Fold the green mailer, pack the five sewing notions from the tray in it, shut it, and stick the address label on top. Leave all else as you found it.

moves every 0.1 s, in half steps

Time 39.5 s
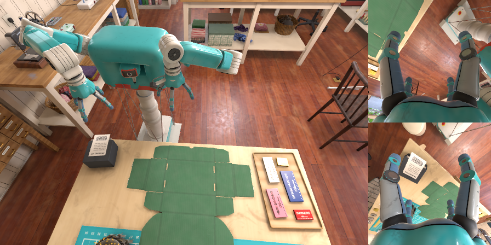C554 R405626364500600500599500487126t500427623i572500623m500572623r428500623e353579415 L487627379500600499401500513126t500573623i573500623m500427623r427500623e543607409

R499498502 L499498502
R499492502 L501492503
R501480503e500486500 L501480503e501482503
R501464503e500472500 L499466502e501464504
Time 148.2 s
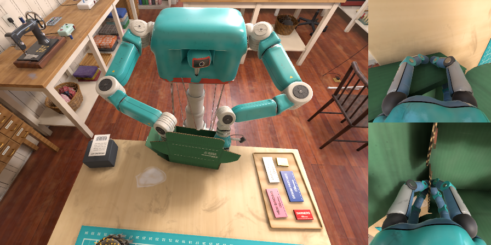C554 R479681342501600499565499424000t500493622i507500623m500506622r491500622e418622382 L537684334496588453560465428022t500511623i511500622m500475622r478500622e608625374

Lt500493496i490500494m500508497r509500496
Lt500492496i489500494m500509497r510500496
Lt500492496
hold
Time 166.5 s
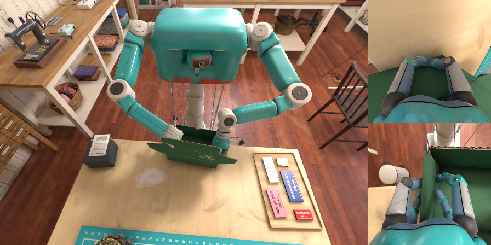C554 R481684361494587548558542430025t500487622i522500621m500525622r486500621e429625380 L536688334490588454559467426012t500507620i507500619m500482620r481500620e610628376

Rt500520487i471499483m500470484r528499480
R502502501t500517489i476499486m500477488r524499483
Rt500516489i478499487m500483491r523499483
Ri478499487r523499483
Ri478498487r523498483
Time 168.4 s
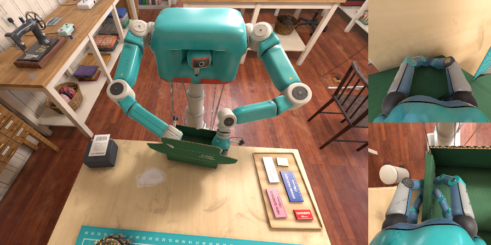C554 R481685361494587548557543430017t500490620i517500619m500519620r490500620e429625381 L536688334491588454559467426012t500507620i507500619m500482620r481500620e610628376

R504508501i498496500m500497499r504496498
R504510501499498502500i498497500m500496498r503497498
R504512501499498502500i498497499r503497498
R504510501502498501500t500503498i497496499m500502500r502496499
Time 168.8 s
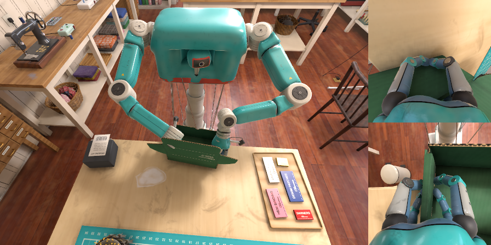C554 R481686361492587549557544431015t500490620i518500620m500518619r490500619e430626381 L536688334491588454559467426012t500507620i507500619m500482620r481500620e610628376

R504512501i497496499m500503501r502496499
R504512501i498496499r502496500
R504514501i498497500m500499500r502497500
R504516501i498497500r502497500
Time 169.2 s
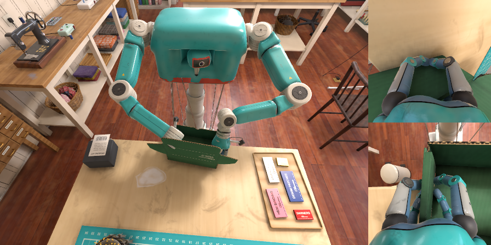C554 R481687361492587548558543431017t500490620i518500620m500520620r489500620e431626381 L536688334491588454559467426012t500507620i507500619m500482620r481500620e610628376

R504520501504500499500t500501500r504500498
R504522501506500500500
R503524503
R503526503509500499500
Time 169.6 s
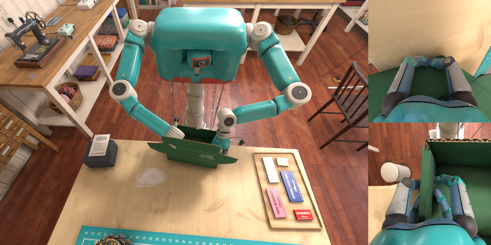C554 R481688361491588546557543430017t500488621i518500620m500518620r490500620e431626381 L536688334491588454559467426012t500507620i507500620m500482620r481500620e610628376

hold
hold
hold
R501510503511500497500t500505497i494500497m500495498r508500496 L504508501i488500493m500509496r512500495
R502498501509500499500m500494498r509500495 L500502500t500493496i489500494
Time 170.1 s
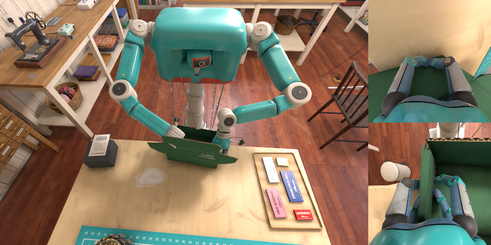C554 R481688361490589545557542430017t500488621i517500620m500518620r489500620e431626381 L536688334491588454559467426012t500507620i507500620m500482620r481500620e609628376

R502496501t500505497i493500497 L500500500501498498500
R501498498m500496498r509500495 Lm500508497r511500496
R499498489507498498500 L500502494501494498500
R497498476507496498500 L499502485501492498500
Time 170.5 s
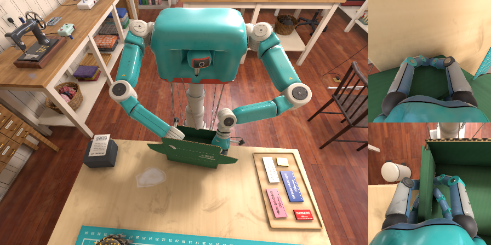C554 R480687359490588546558543431015t500489620i517500620m500517620r489500620e431626380 L536688334491589454559468426012t500507620i507500620m500482620r481500621e609627375

R494500460505492497500 L496502473499490497500t500493496i490500494m500507497r510500496
R493500450505490497500 L496502467499488497500
R490498444504490499500 L494502465500486500500
R490498444504490499500r510500494 L495502463500486500500r509500496
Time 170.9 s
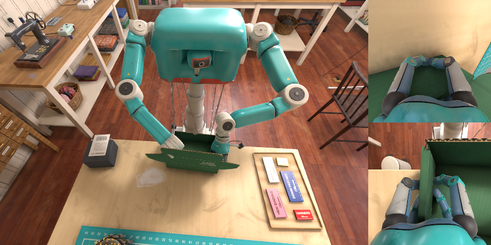C554 R478687349487588546562544435015t500489620i517500620m500517619r489500620e440623379 L535688327494589454564468430012t500507620i507500620m500482620r481500621e605628374

R492498451505492497500 L495502469499488497500
R494498467505494497500 L496502478499492497500
R499498485503496499500 L497502489
L499502496498496499500
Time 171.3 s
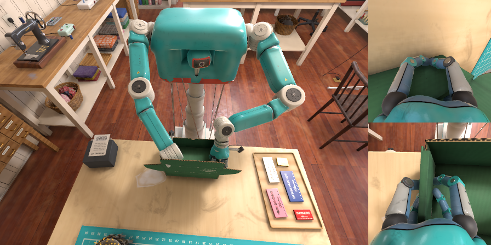C554 R477687341485588546566544438015t500489620i517500620m500517619r489500620e452621379 L535688322497589454567468433012t500507621i507500620m500481620r481500621e602628373

R501498503
hold
L500498500500500500500
hold
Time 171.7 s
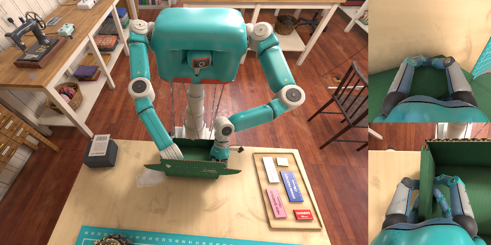C554 R477687341485588546566544438015t500489620i517500620m500517619r489500620e452621379 L535688322497589454567468433012t500507621i507500620m500481620r481500621e602628373

hold
hold
L500498500500500500500
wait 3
Ri495499497m499497499r510499494 Lt500494497m501506498
Rt500502499i497500499m500499500r505500498 Lt500497498i495500497m500503499r504500498
Rt500499500i501500500m500501500r499500500 Lt500501500i501500500m500499500r499500500
Rt500498500i502500500m500502500r498500500 Lt500502500i502500500m500499500r498500500
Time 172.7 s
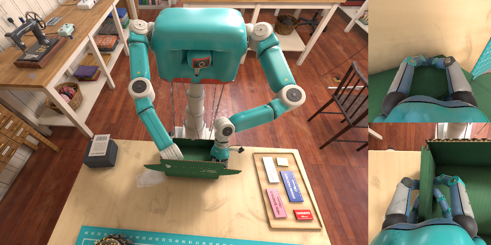C554 R477687341485588546566544439016t500488621i517500620m500517620r489500621e452621379 L535688322496589454567468433013t500508621i508500620m500481620r481500621e602628373

Rt500497500i503500500m500503500r497500500 Lt500503500i503500500m500497500r497500500
Rt500496500i504500500m500504500r497500500 Lt500504500i504500500m500496500r496500500
Rt500488501i509500502m500510502r488500501 Lt500515501i514500501m500489501r490500501
Rt500487501i509500502m500510502r485500501 Lt500516502i517500502m500485502r487500502
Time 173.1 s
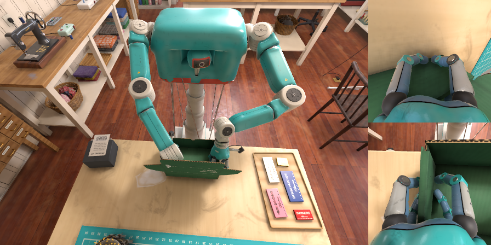C554 R477687341485587546566544439031t500480621i523500621m500524620r481500621e453621379 L535688322496589454567468433030t500518622i516500621m500474621r474500621e602628373

Rt500490502i506500503m500507503r488500502 Lt500513502i515500503m500486503r490500502
Rm500502502 Lt500507501m500494502r496500501
Rt500498501i501500501 Lm500496502r501500500
Lm500495502r504500500
L499498502i501500500r504500500
